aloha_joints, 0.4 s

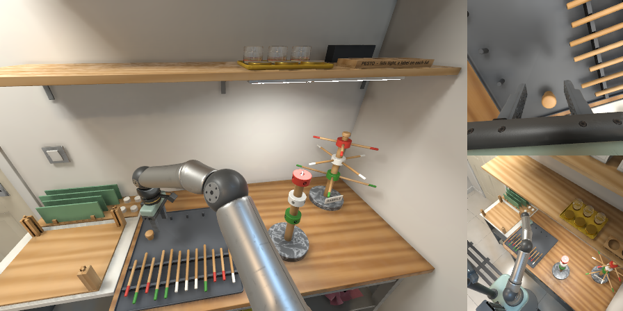R joints -15 54 36 68 -32 70 -24, 580 346 108, -1 -5 -100, -97 26 0, 55. Torso joints 548. Base. Head -9 30. Camera 22 137 724, 85 -13 -51, -15 -99 0
[-0.256, 0.938, 0.622, 1.183, -0.554, 1.225, -0.420, 0.50, 0.548, 0.000, 0.000, 0.000, -0.151, 0.532]

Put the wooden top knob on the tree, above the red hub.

[-0.372, 1.086, 0.602, 0.984, -0.565, 1.210, -0.406, 0.50, 0.548, 0.000, 0.000, 0.000, -0.151, 0.532]
